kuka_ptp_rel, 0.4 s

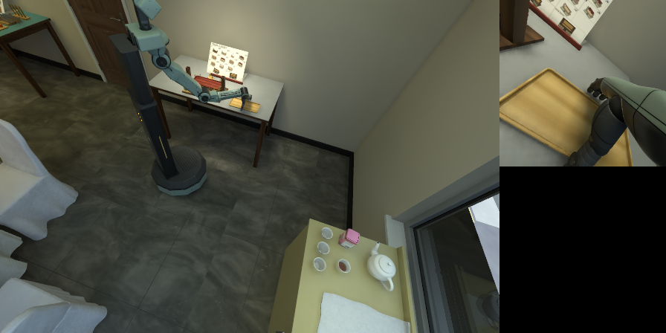R joints 21 34 61 32 -74 -59, 738 -121 13, 2 1 -100, 82 58 3, 115, tips 19 -33 136, 28 146 135, 5 146 136, -16 146 132. Torso joints 645. Base. Camera -365 -1428 1303, 43 42 -80, 79 -60 10

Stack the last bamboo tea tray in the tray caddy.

PTP_REL {A1 -0.02, A2 0.01, A3 -0.29, A4 0.03, A5 0.23, A6 -0.13}
SET_thumb({thumb_x -0.5, thumb_y 4.7, thumb_z 1.9})
SET_index({index_x 0.0, index_y -3.5, index_z 3.0})
SET_middle({middle_x 0.0, middle_y -4.5, middle_z 3.0})
SET_ring({ring_x -0.1, ring_y -3.8, ring_z 2.0})
